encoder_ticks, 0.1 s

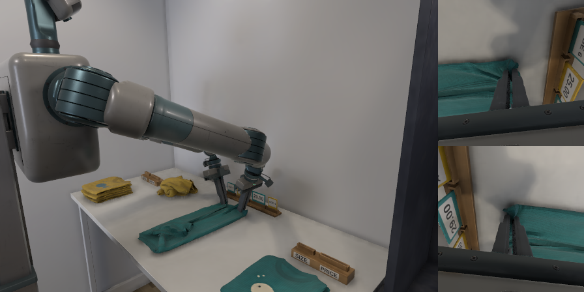R joints 69 15 -96 53 -83 56 -57, 727 -47 28, 1 34 -94, -100 0 -1, 7. L joints 66 17 -89 55 -89 59 -57, 725 65 27, 1 -34 -94, 100 0 1, 6. Torso joints 841. Base. Camera -114 -859 582, 64 73 -22, 75 -66 -2
2834,2216,955,2652,1106,2689,1399,7,2800,2241,1034,2671,1040,2723,1401,6,841,0,0,2048

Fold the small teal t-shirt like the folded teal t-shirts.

2863,2248,944,2739,1086,2688,1462,6,2824,2272,1029,2749,1027,2734,1449,0,841,0,0,2048
